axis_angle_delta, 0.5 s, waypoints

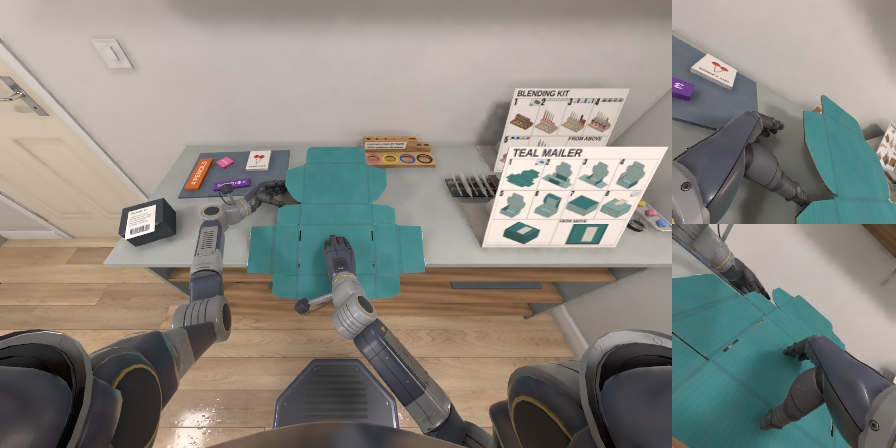R 427 14 19, 46 8 -89, 87 15 46, 96, tips 15 -12 122, 21 101 126, 4 107 125, -13 107 122, -29 105 102. L 666 174 57, 17 -95 -26, -98 -17 0, 96, tips 15 12 123, 21 -105 125, 4 -107 125, -13 -107 122, -27 -101 104. Base. Head 0 52. Camera 108 1 607, 61 0 -79, 0 -100 0

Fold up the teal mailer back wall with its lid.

right position: -0.1 -0.1 -0.3; rotation: -0.14 0.99 -0.01 7.2; thumb: 0.0 0.5 0.1; index: 0.0 0.4 -0.1; middle: 0.0 0.0 0.0; ring: 0.0 0.0 0.0; little: 0.0 0.0 0.0
left position: -0.7 -7.0 -0.5; rotation: 0.89 -0.17 0.42 0.1; gripper: 9.6; thumb: 0.0 -0.1 0.0; index: 0.0 -0.2 0.0; middle: 0.0 0.0 0.0; ring: 0.0 0.0 0.0; little: -0.1 -0.2 -0.2
base: 0.0 -0.1 0.0
head: -0.1 -0.1
